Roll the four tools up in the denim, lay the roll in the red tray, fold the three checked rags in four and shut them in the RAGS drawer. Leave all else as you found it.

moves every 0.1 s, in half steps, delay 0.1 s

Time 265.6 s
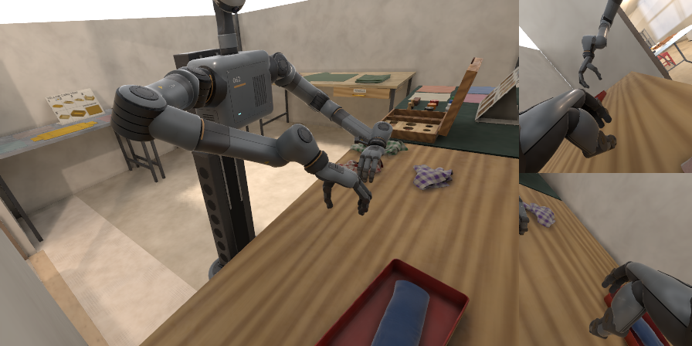C528 R545606392509600497595491471062t517507624i527586625m506586625r484586621e436528377 L583629462474587457546550573023t517473623i525434625m506434624r486434621e561578565

hold
R499500504506502500500t500504500i500496500m500495500r500495500 L504492508501496498500t500506500i501494500m500494500r499494500
R497500510515504497500 L511480517505490497500t500511500i501488500m500488500r499488500
R493498518522504495500t500504500i500496500m500495500r500495500 L517468530510486495500t500511500i501489500m500489500r499489500
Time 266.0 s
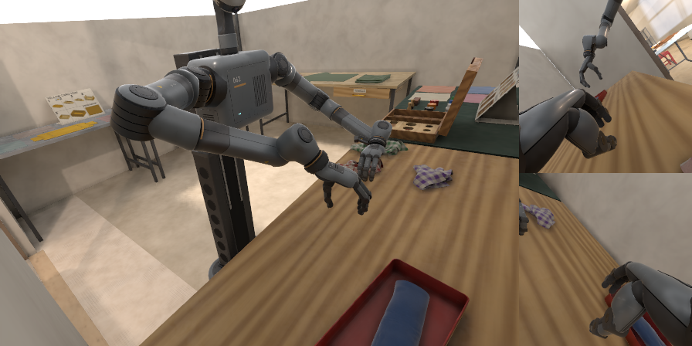C528 R545606393509600500595492470058t517509624i527584625m506583625r484584621e435528377 L584628463475587458545549575029t517476623i526431625m506430624r485430621e561578566

R490498521529506493500i500499500m500499500 L519462537511482493500i501493500m500493500
R490498521531506492500t500511499i500494499m500497499 L519462542512480495500
R493498520532508490500t500501500i500499500m500499500 L518468544512480495500r500499500
R493500520532508490500t500510499i500494499m500496499 L519472545512478495500
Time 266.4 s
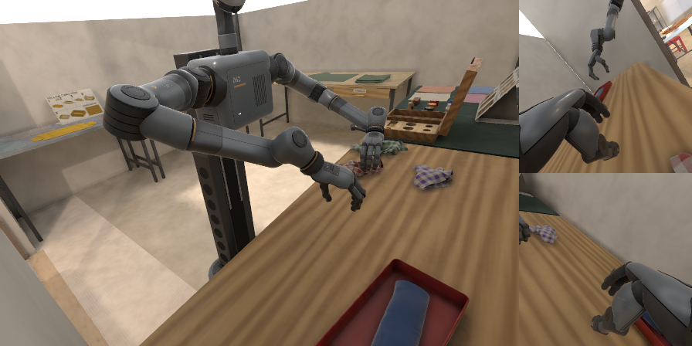C528 R543605398515597521593493464047t517516623i526579624m506580624r484581621e431528378 L589619472485592463536540584047t517485623i526421625m506421624r485421621e560570576

R495500522532506490500t500497500i500501500m500501500 L518476547514478496500
R496498523532506490500 L515482547513478498500
R498498521530508489500 L514488548513478498500
R499500520530508489500 L514496548513478498500
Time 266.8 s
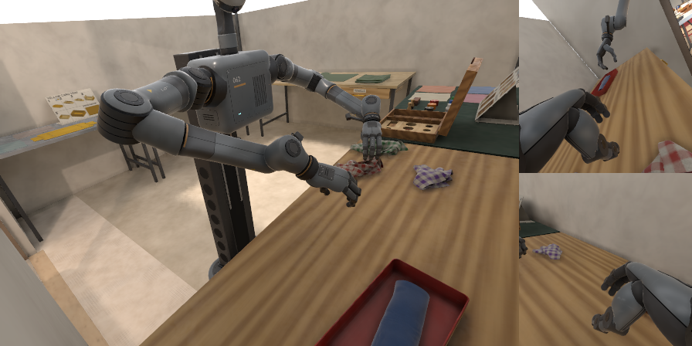C528 R543604404523588542591496458048t517515623i527579624m506580624r484581621e427530379 L593615482493595470522531593047t517485623i526421625m506421624r485421621e558559587

R499502520530508486500 L514500548514478499500
R500502521530508486500 L510504550514476499500
R500502521530508486500 L507506553514476499500
R502500520530508486500 L505510556514476499500
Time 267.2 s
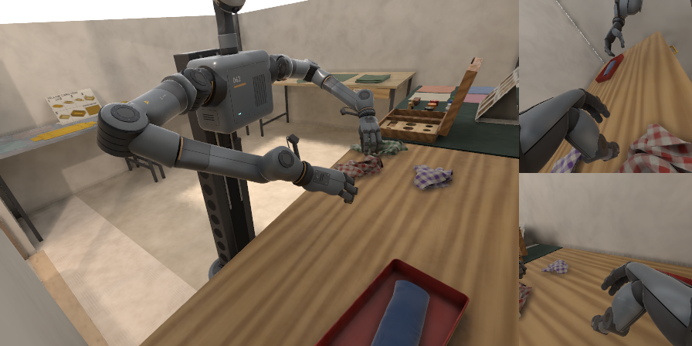C528 R543603409534574558588497452049t517514623i527580624m506580624r484581621e422537380 L595614493499598479506521598047t517485623i526421625m506421624r485421621e555547594

R503500521529510485500 L503512558513476500500
R505500522529510485500 L501516561514476502500e478446520
R503502521529508485500 L497520563514476502500
R506502521527508484500 L497524566514476502500
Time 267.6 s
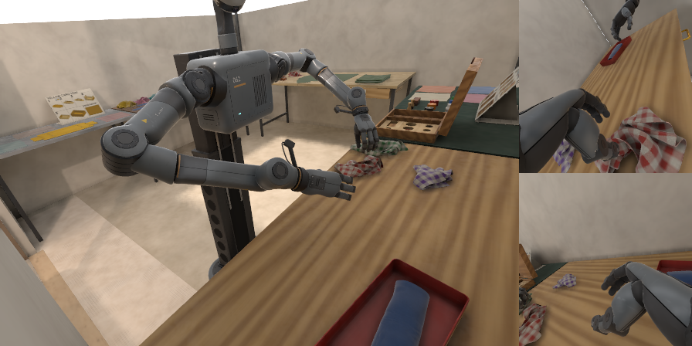C528 R544602414546555570584499446049t517514623i527580624m506580624r484581621e417550385 L596617506501599490487510599047t517485623i526421625m506421624r485421621e551535599

R506504521525510482500 L496528564513476503500
R506502518523508485500 L496526554512478502500
R504502511516506490500 L496522539509484502500
R503502505 L497512519
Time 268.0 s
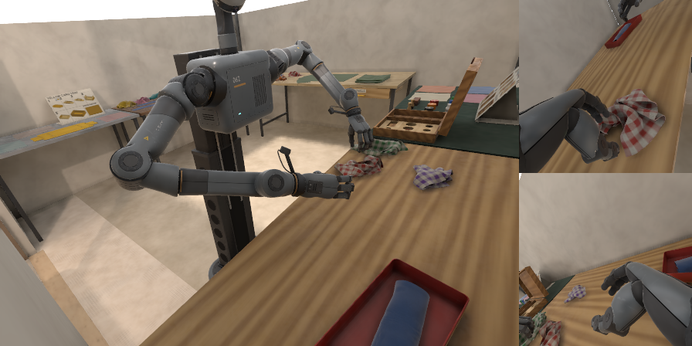C528 R546602418555537575581500441049t517514623i527580624m506580624r484581621e413565393 L595622519501600498471502596047t517485623i526421625m506421624r485421621e547526601

L500506506
hold
hold
hold
L501500498498498499500
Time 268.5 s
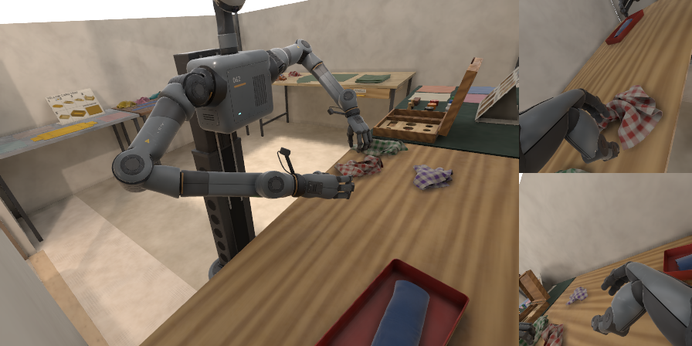C528 R546602419556535575580500440049t517514623i527580624m506580624r484581621e412568394 L595623520500600500470500595047t517485623i526421625m506421624r485421621e547525601

L506498492495496496500
L512496486489492491500e491510508
L520494483485488487500e488518508
R499502502501500498500 L529496485483482486500e484524513
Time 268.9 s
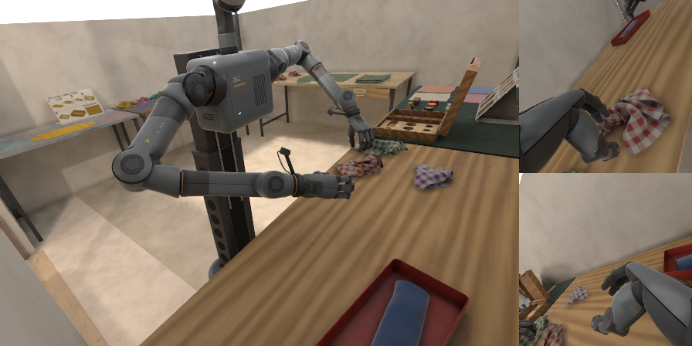C528 R546602419556535575580500440049t517514623i527580624m506580624r484581621e412568394 L597622518505600494466507594047t517485623i526421625m506421624r485421621e546526602

L536498491484476481500e477536515
Re501500498 L539504504490468481500e474538515
L536516520497462485500e473540514
L540514518499458492500e475546511
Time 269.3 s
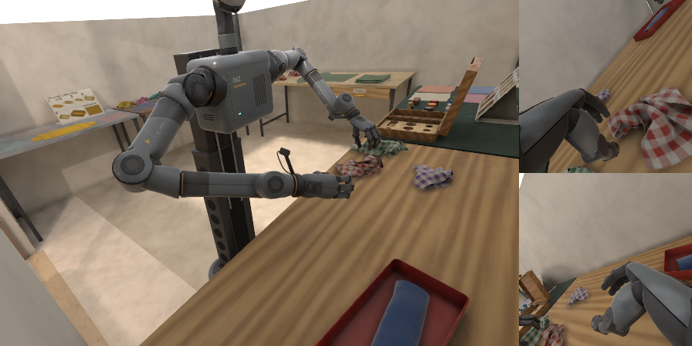C528 R546602419556534575580500440049t517514623i527580624m506580624r484581621e412568395 L605621517519597487449521584047t517485623i526421625m506421624r485421621e541533605

L544498501494458500500e489548501
L543488484489460509500e500546494
L532492477491462516500e503552490
L512504473495468525500e506552487
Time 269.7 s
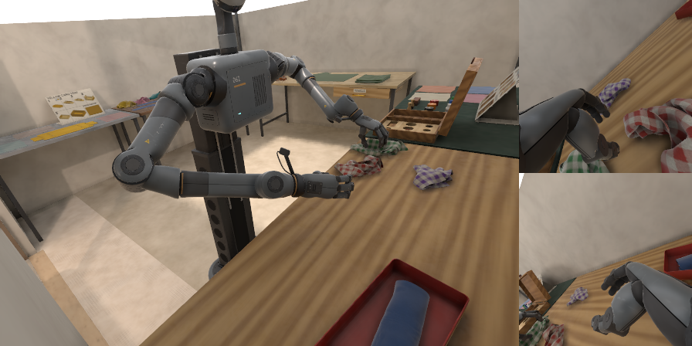C528 R546602419556534575580500440049t517514623i527580624m506580624r484581621e412568395 L614621517520597489426522563047t517485623i526421625m506421624r485421621e539543605

L503512487505470531500e515542482
L496516502514470536500e524530478
L482518506519474540500e527522478
L466516503521484541500e527518478
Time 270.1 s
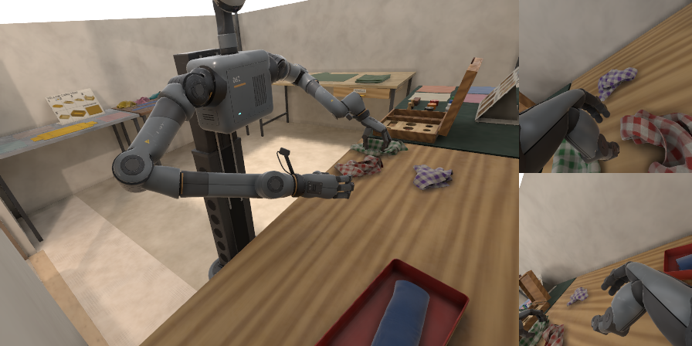C528 R546602419556534575580500440049t517514623i527580624m506580624r484581621e412568395 L613623516497600496411499545047t517485623i526421625m506421624r485421621e542552601

L457510501521492541500e527510481
L459504505520494535500e525504482
L464498509520496530500e520502486
L469496508515500523500e515502489
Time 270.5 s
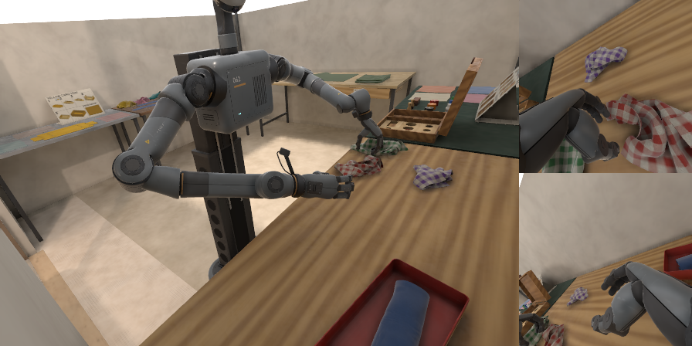C528 R546602419556534575580500440049t517514623i527580624m506580624r484581621e412568395 L604625517470595510412468536047t517485623i526421625m506421624r485421621e548555597

L478496505511502517500e512500492
L486498504507500511500e508500494
hold
hold
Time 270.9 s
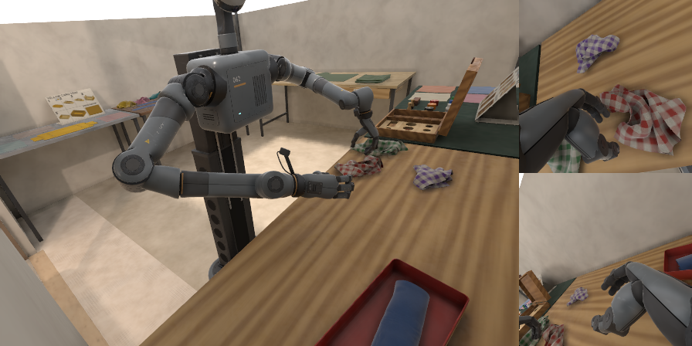C528 R546602419556534575580500440049t517514623i527580624m506580624r484581621e412568395 L599624518459590516417456534047t517485623i526421625m506421624r485421621e550555595

R500502500
hold
Lt500498500i500502500m500501500r500502500
L500510500502498501500t500495500i500505500m500505500r500505500
L497520500502496504500
L497532500502494507500t500496500i499505500m500505500r500505500
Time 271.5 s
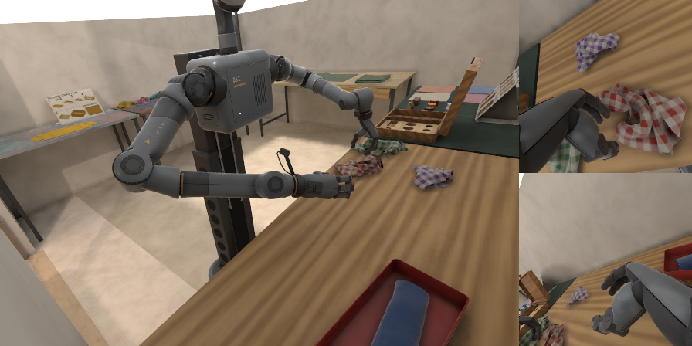C528 R546602419556534575580500440049t517514623i527580624m506580624r484581621e412568395 L599625518458589516417455533042t517482623i526424625m506424624r485424621e550555595

L497540500502490507500t500496500i500505500m500505500r500505500
L496540499503490505500
L494536500502494504500t500501500i500501500m500500501r500503500
L494530500500496503500t500493499i500505499m500502500r501506500
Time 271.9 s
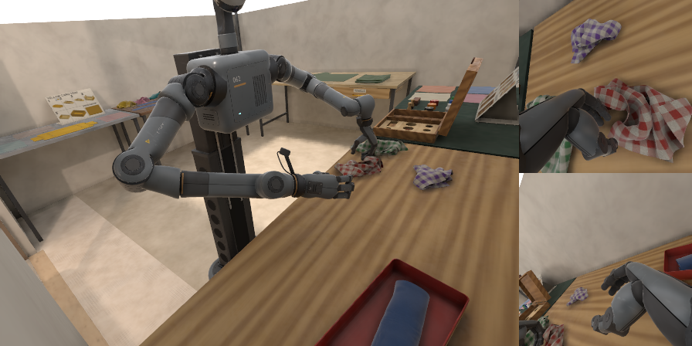C528 R546602419556534575580500440049t517514623i527580624m506580624r484581621e412568395 L598632518453587515417451527032t517478623i526430625m506429624r485430621e551560593

L497524500t500498500i500501500m500501500r500500499
L497520500t500493499i500504499m500503499r500504500
L497516500t500501501i500498501m500500499r500497500
L497512500i500498500m500499500
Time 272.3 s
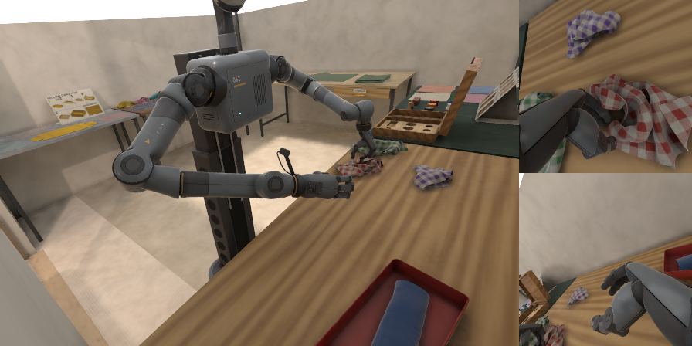C528 R546602419556534575580500440049t517514623i527580624m506580624r484581621e412568395 L597637519452587515417450526025t517474623i525433624m506431624r486433621e550562592

L499508502m500499500
L499504502t500501500i500499500
hold
hold
L496504502
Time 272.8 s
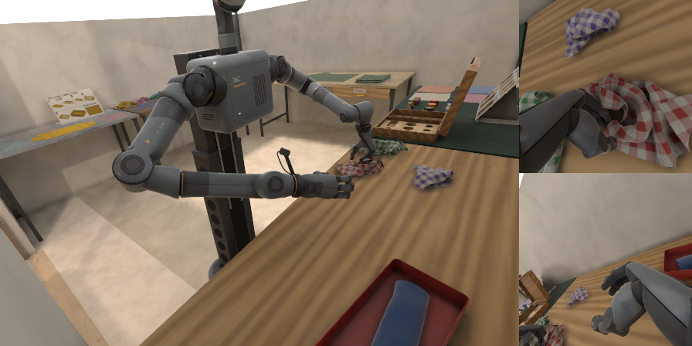C528 R546602419556534575580500440049t517514623i527580624m506580624r484581621e412568395 L597638519452587514417450526029t517476624i526430625m506430624r485430621e550563592

L493506502
L488506505
L484504507
L484504507
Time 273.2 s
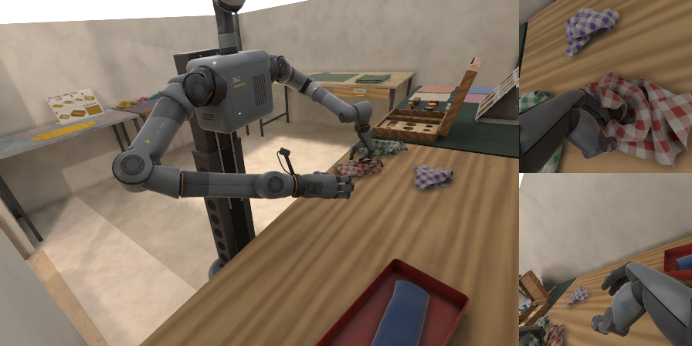C528 R546602419556534575580500440049t517514623i527580624m506580624r484581621e412568395 L596638519453587514417451526029t517476624i526431625m506430624r485430621e549563592

R500502500 L483504504i500498500
L485504503
L489504504
hold
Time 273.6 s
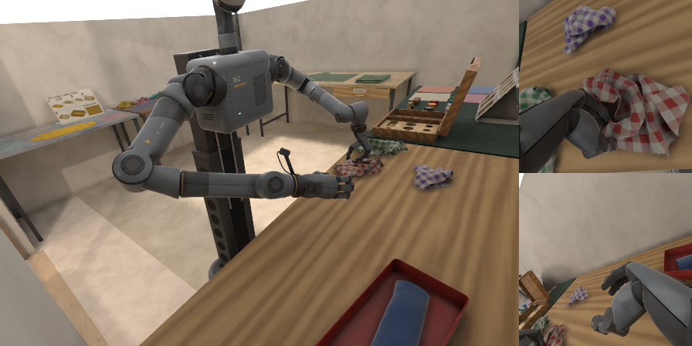C528 R546602419556534575580500440049t517514623i527580624m506580624r484581621e412568395 L592638520453587515417450526029t517476624i526431624m506430624r485430621e547562594

Li500498501
hold
hold
L497506503498504496500
L497506503496506489500
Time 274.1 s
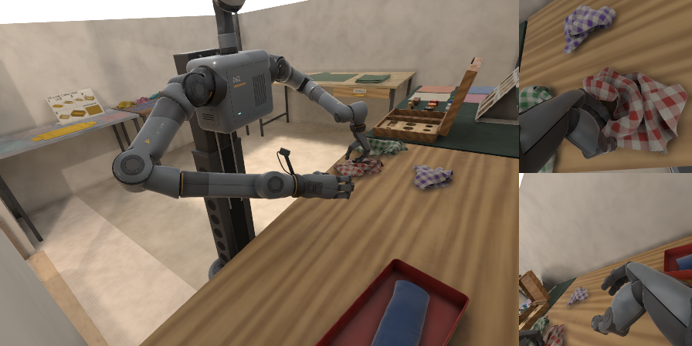C528 R546602419556534575580500440049t517514623i527580624m506580624r484581621e412568395 L592638520453587514417451526029t517476624i526431625m506430624r485430621e547561595

L498506506494510482500
L498506509492512475500i500497500
L498506509491514474500i500496500
L498506509489514473500
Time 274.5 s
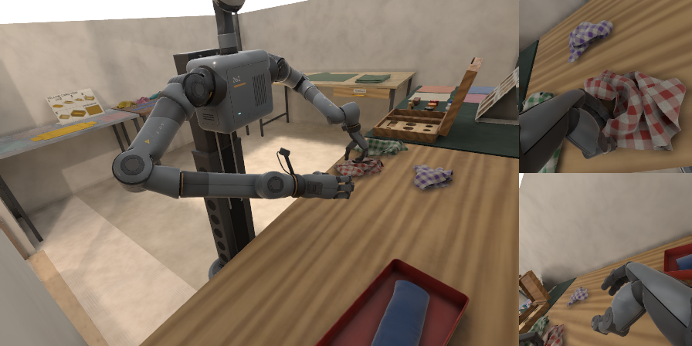C528 R546602419556534575580500440049t517514623i527580624m506580624r484581621e412568395 L592639521468594513413465535029t517476624i526431624m506430624r485430621e542560598

L499506507486514473500
L496508507488514474500
L496508505490510478500i500498501
L497506503492508485500i500499501
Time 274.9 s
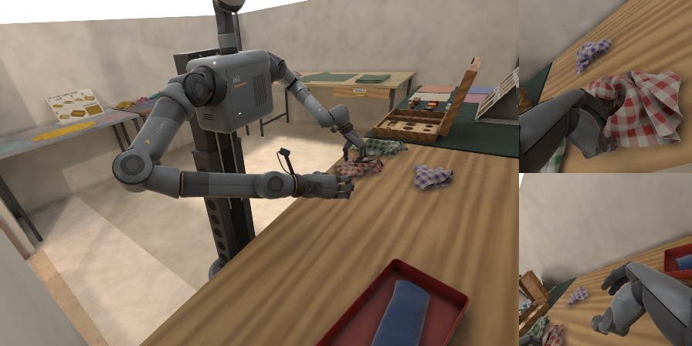C528 R546602419556534575580500440049t517514623i527580624m506580624r484581621e412568395 L592640523487599507412485546030t517476624i526428625m506430624r485430621e533559603

L499506502
hold
L502504501500500500500i500500501
Li500499500
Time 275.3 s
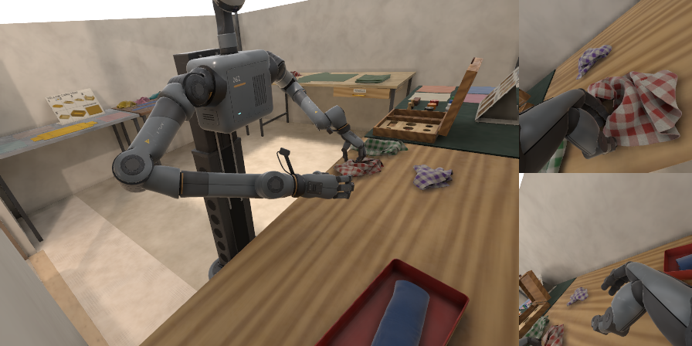C528 R546602419556534575580500440049t517514623i527580624m506580624r484581621e412568395 L592640523492600504413491549030t517476624i526429625m506430624r485430621e529560604

Lt500497500i500504500m500502501r500503500
Lt500495500i499508499m500504500r500505500
Lm500505500
Lt500496500i499507499m500505500r500505500
Lt500496500i499506500m500505500r500505500
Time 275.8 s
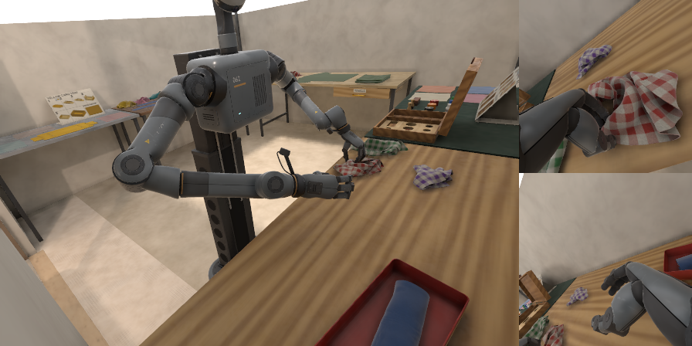C528 R546602419556534575580500440049t517514623i527580624m506580624r484581621e412568395 L592640523492600504413491549021t517472624i525435625m506433624r486434621e529560604

Lt500496500m500505500r500505500
Lt500496500i500505500m500505500r500505500
Lt500496500i499506500m500505500r500505500
Lt500496500i499506500m500505500r500505500
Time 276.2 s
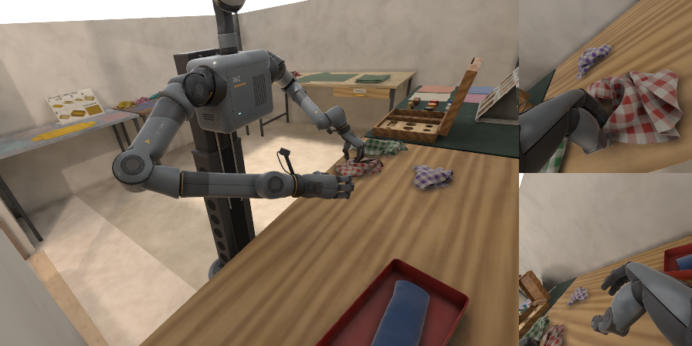C528 R546602419556534575580500440049t517514623i527580624m506580624r484581621e412568395 L592640523492600504413491549010t517468624i525442625m506440625r486440621e529560604

Lt500495500i499506500m500505500r500505500
Lt500495500i499507499m500505500r500505500
Lt500495500m500506500r500505500
Lt500493499m500506499r500506500
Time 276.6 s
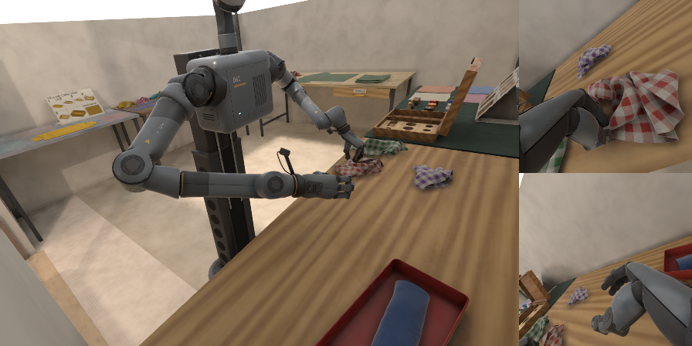C528 R546602419556534575580500440049t517514623i527580624m506580624r484581621e412568395 L592640523492600504413491549001t517464624i524448626m506445625r487446621e529560604

Lt500498499m500507499
Lt501490497i499507498m500503498
Lt501484495i499510496m500503498
Lt502479493i499512495m500504497
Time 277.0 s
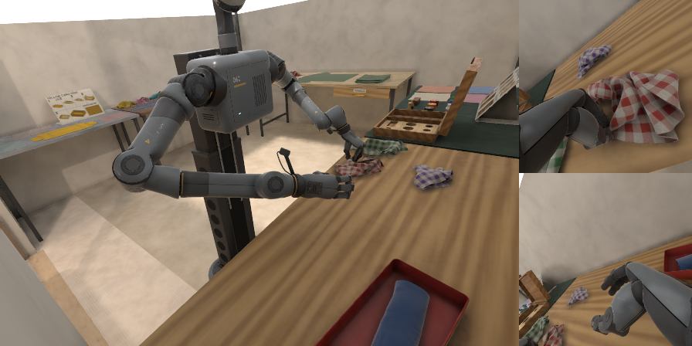C528 R546602419556534575580500440049t517514623i527580624m506580624r484581621e412568395 L592640523492600504413491549000t517464624i524449625m506450625r487452621e529560604

hold
hold
hold
hold
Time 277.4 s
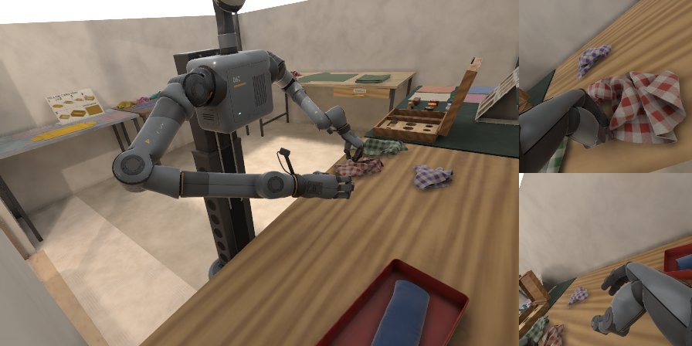C528 R546602419556534575580500440049t517514623i527580624m506580624r484581621e412568395 L592640523492600504413491549000t517462624i524448625m506449625r487452621e529560604

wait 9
L500488497500500497500t503474489i499517493m500507496
L500470494498502496500t504472488i498518492
L499452492497504495500e504468511
L500440487497504495500
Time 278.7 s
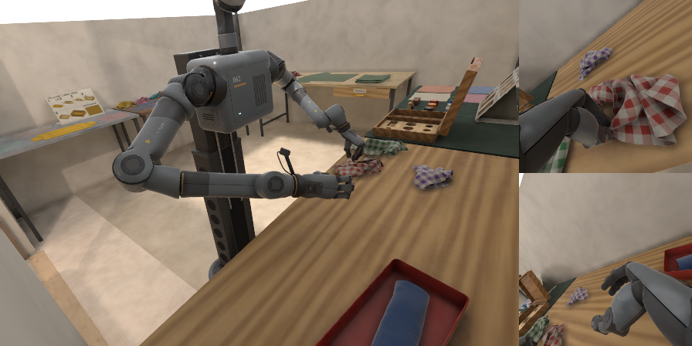C528 R546602419556534575580500440049t517514623i527580624m506580624r484581621e412568395 L592637522494600504413493549000t516462624i524449625m506449625r487452621e528558605

L500434484497504495500
L501434483495504493500
L502438479495506493500
L502440476495506493500
